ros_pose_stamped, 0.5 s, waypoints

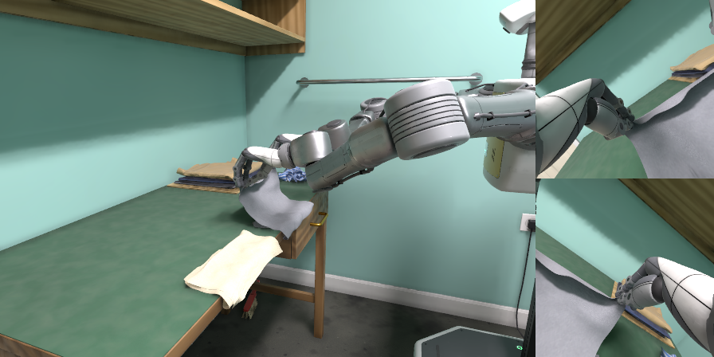R 756 71 927, 57 2 -82, 82 4 57, 0, tips 18 50 135, 27 58 137, 7 54 135, -12 51 131. L 756 297 924, 57 -1 -82, -82 2 -57, 0, tips 17 -43 133, 26 -54 136, 6 -48 134, -11 -51 131. Base. Camera 335 1139 1171, 37 -90 -25, -93 -38 -1
right_pose: {position: {x: 0.7562, y: 0.0715, z: 0.9273}, orientation: {x: 0.660, y: 0.689, z: 0.214, w: 0.208}}
right_gripper: {position: 0.0000}
right_thumb: {thumb_x: 0.0183, thumb_y: 0.0496, thumb_z: 0.1346}
right_index: {index_x: 0.0270, index_y: 0.0583, index_z: 0.1369}
right_middle: {middle_x: 0.0072, middle_y: 0.0545, middle_z: 0.1353}
right_ring: {ring_x: -0.0116, ring_y: 0.0509, ring_z: 0.1313}
left_pose: {position: {x: 0.7556, y: 0.2967, z: 0.9242}, orientation: {x: -0.665, y: 0.684, z: -0.214, w: 0.210}}
left_gripper: {position: 0.0000}
left_thumb: {thumb_x: 0.0174, thumb_y: -0.0433, thumb_z: 0.1331}
left_index: {index_x: 0.0265, index_y: -0.0539, index_z: 0.1357}
left_middle: {middle_x: 0.0062, middle_y: -0.0484, middle_z: 0.1340}
left_ring: {ring_x: -0.0112, ring_y: -0.0511, ring_z: 0.1315}
base: {forward: 0.0000, left: 0.0000, turn_left: 0.000}

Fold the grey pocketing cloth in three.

right_pose: {position: {x: 0.7489, y: 0.0714, z: 0.9193}, orientation: {x: 0.657, y: 0.685, z: 0.226, w: 0.217}}
right_thumb: {thumb_x: 0.0240, thumb_y: 0.0931, thumb_z: 0.1089}
right_index: {index_x: 0.0179, index_y: 0.0282, index_z: 0.1216}
right_middle: {middle_x: 0.0054, middle_y: 0.0415, middle_z: 0.1279}
left_pose: {position: {x: 0.7480, y: 0.2963, z: 0.9170}, orientation: {x: -0.662, y: 0.681, z: -0.224, w: 0.221}}
left_thumb: {thumb_x: 0.0224, thumb_y: -0.0818, thumb_z: 0.1111}
left_index: {index_x: 0.0171, index_y: -0.0275, index_z: 0.1216}
left_middle: {middle_x: 0.0050, middle_y: -0.0383, middle_z: 0.1276}
left_ring: {ring_x: -0.0111, ring_y: -0.0510, ring_z: 0.1318}
